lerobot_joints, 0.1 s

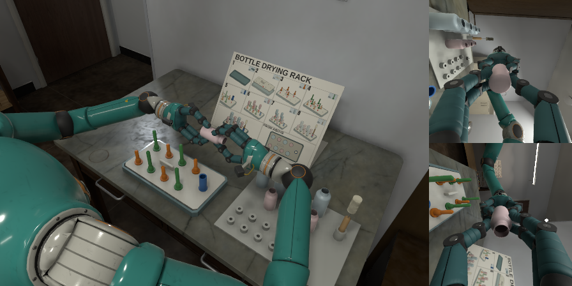R joints 48 58 -10 95 143 -66 -74, 510 -154 979, 3 100 0, 1 0 100, 26, tips 0 -22 145, 12 22 146, -12 20 147. L joints 71 35 -36 94 -56 41 -63, 511 -109 980, -3 -100 1, -1 1 100, 27, tips 0 23 145, 12 -22 146, -12 -21 147. Torso joints 390. Base. Camera -6 -512 1508, 61 44 -66, 60 -80 1
{"right_j1.pos": 48.3, "right_j2.pos": 57.8, "right_j3.pos": -10.1, "right_j4.pos": 94.6, "right_j5.pos": 143.2, "right_j6.pos": -65.7, "right_j7.pos": -73.6, "right_grip.pos": 21, "right_thumb_x.pos": 0.0, "right_thumb_y.pos": -22.5, "right_thumb_z.pos": 145.0, "right_index_x.pos": 11.5, "right_index_y.pos": 21.5, "right_index_z.pos": 146.3, "right_middle_x.pos": -11.5, "right_middle_y.pos": 20.1, "right_middle_z.pos": 146.6, "left_j1.pos": 70.6, "left_j2.pos": 35.5, "left_j3.pos": -35.9, "left_j4.pos": 94.4, "left_j5.pos": -56.2, "left_j6.pos": 41.1, "left_j7.pos": -63.4, "left_grip.pos": 22, "left_thumb_x.pos": 0.0, "left_thumb_y.pos": 23.2, "left_thumb_z.pos": 144.8, "left_index_x.pos": 11.5, "left_index_y.pos": -21.6, "left_index_z.pos": 146.2, "left_middle_x.pos": -11.5, "left_middle_y.pos": -21.0, "left_middle_z.pos": 146.9, "t1.pos": 389.8, "forward.pos": 0.0, "left.pos": 0.0, "turn_left.pos": 0.0}

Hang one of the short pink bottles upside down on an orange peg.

{"right_j1.pos": 48.2, "right_j2.pos": 57.7, "right_j3.pos": -10.2, "right_j4.pos": 94.6, "right_j5.pos": 143.0, "right_j6.pos": -65.7, "right_j7.pos": -73.7, "right_grip.pos": 19, "right_thumb_x.pos": 0.0, "right_thumb_y.pos": -23.5, "right_thumb_z.pos": 145.0, "right_index_x.pos": 11.5, "right_index_y.pos": 22.5, "right_index_z.pos": 146.3, "right_middle_x.pos": -11.5, "right_middle_y.pos": 21.1, "right_middle_z.pos": 146.6, "left_j1.pos": 70.5, "left_j2.pos": 35.4, "left_j3.pos": -35.9, "left_j4.pos": 94.4, "left_j5.pos": -56.2, "left_j6.pos": 41.1, "left_j7.pos": -63.6, "left_grip.pos": 10, "left_thumb_x.pos": 0.0, "left_thumb_y.pos": 13.8, "left_thumb_z.pos": 142.0, "left_index_x.pos": 11.5, "left_index_y.pos": -13.2, "left_index_z.pos": 143.8, "left_middle_x.pos": -11.5, "left_middle_y.pos": -12.1, "left_middle_z.pos": 144.3, "t1.pos": 389.8, "forward.pos": 0.0, "left.pos": 0.0, "turn_left.pos": 0.0}
